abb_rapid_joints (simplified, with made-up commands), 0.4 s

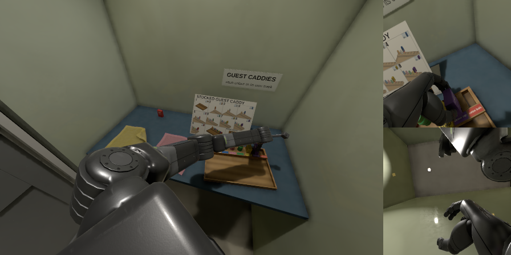R joints -37 12 9 139 13 57 -17, 243 -262 442, 83 -10 55, -52 23 82, 50, tips 15 14 124, 24 79 125, 6 80 125, -10 40 66, -22 39 59. L joints 55 12 -53 50 14 -64 80, 672 164 80, 13 -18 -97, -77 -63 1, 44, tips 15 -16 124, 23 -75 126, 7 -74 126, -10 -40 66, -21 -39 60. Torso joints 391. Base. Head 48 43. Camera 46 61 689, 49 55 -68, 74 -67 0
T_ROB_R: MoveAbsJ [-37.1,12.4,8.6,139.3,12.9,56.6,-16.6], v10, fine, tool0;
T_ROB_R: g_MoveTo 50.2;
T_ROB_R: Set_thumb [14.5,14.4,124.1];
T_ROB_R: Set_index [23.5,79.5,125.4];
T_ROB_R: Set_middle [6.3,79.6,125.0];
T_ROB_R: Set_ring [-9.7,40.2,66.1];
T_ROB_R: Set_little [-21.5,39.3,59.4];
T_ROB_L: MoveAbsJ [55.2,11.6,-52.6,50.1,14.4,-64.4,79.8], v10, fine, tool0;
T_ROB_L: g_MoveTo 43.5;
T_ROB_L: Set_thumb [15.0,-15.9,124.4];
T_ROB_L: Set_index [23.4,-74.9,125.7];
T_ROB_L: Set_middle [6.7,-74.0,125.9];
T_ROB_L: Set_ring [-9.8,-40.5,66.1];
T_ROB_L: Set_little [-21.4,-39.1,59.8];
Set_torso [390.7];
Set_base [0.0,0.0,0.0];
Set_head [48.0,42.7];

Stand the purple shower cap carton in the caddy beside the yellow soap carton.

T_ROB_R: Set_thumb [14.6,14.1,124.1];
T_ROB_R: Set_index [23.3,79.3,124.7];
T_ROB_R: Set_ring [-9.7,40.2,66.2];
T_ROB_R: Set_little [-21.4,39.3,59.5];
T_ROB_L: MoveAbsJ [55.5,11.4,-52.5,49.0,14.6,-63.8,79.4], v20, fine, tool0;
T_ROB_L: g_MoveTo 26.7;
T_ROB_L: Set_thumb [16.0,-29.9,122.4];
T_ROB_L: Set_index [22.7,-68.8,124.5];
T_ROB_L: Set_middle [6.5,-69.7,124.4];
T_ROB_L: Set_ring [-9.7,-40.5,60.9];
T_ROB_L: Set_little [-20.3,-40.1,55.0];
Set_base [0.1,0.0,0.0];
